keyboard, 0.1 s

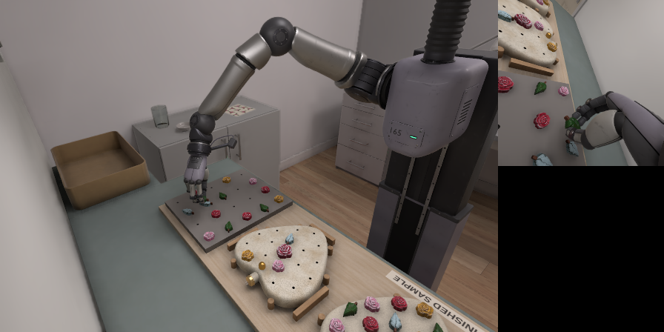R -152 472 647, -1 100 0, -23 0 -97, 13, tips 13 27 104, 19 54 105, 5 52 104, -8 36 48. Base. Camera 569, -2 51 86, 100 5 0

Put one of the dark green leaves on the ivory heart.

> d13 s9 q4 x13
